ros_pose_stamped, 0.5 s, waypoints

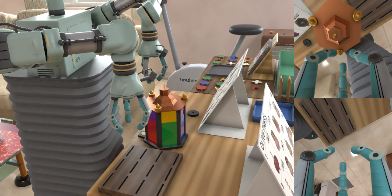R 416 -381 1020, 0 0 -100, 39 -92 0, 44, tips 0 -30 147, 26 15 147, -26 15 147. L 393 -10 1020, 1 0 -100, -23 -97 0, 34, tips 0 25 147, 22 -13 146, -22 -13 147. Base. Camera 664 -1075 1412, -25 88 -40, 97 24 -6
right_pose: {position: {x: 0.4159, y: -0.3805, z: 1.0199}, orientation: {x: 0.980, y: 0.197, z: -0.001, w: 0.000}}
right_gripper: {position: 0.0444}
right_thumb: {thumb_x: 0.0000, thumb_y: -0.0302, thumb_z: 0.1467}
right_index: {index_x: 0.0262, index_y: 0.0153, index_z: 0.1468}
right_middle: {middle_x: -0.0260, middle_y: 0.0150, middle_z: 0.1467}
left_pose: {position: {x: 0.3934, y: -0.0103, z: 1.0204}, orientation: {x: -0.993, y: 0.114, z: -0.003, w: 0.001}}
left_gripper: {position: 0.0344}
left_thumb: {thumb_x: 0.0000, thumb_y: 0.0250, thumb_z: 0.1465}
left_index: {index_x: 0.0217, index_y: -0.0126, index_z: 0.1465}
left_middle: {middle_x: -0.0222, middle_y: -0.0126, middle_z: 0.1465}
base: {forward: 0.0000, left: 0.0000, turn_left: 0.000}

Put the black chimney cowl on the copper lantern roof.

right_pose: {position: {x: 0.4159, y: -0.3808, z: 1.0198}, orientation: {x: 0.980, y: 0.197, z: -0.001, w: 0.000}}
right_gripper: {position: 0.0445}
right_thumb: {thumb_x: 0.0000, thumb_y: -0.0295, thumb_z: 0.1467}
right_index: {index_x: 0.0261, index_y: 0.0153, index_z: 0.1468}
right_middle: {middle_x: -0.0258, middle_y: 0.0152, middle_z: 0.1466}
left_pose: {position: {x: 0.3805, y: 0.0182, z: 0.9698}, orientation: {x: -0.999, y: -0.051, z: 0.002, w: 0.003}}
left_gripper: {position: 0.0342}
left_thumb: {thumb_x: 0.0000, thumb_y: 0.0243, thumb_z: 0.1457}
left_index: {index_x: 0.0217, index_y: -0.0127, index_z: 0.1466}
left_middle: {middle_x: -0.0220, middle_y: -0.0122, middle_z: 0.1466}
base: {forward: 0.0002, left: 0.0000, turn_left: 0.000}
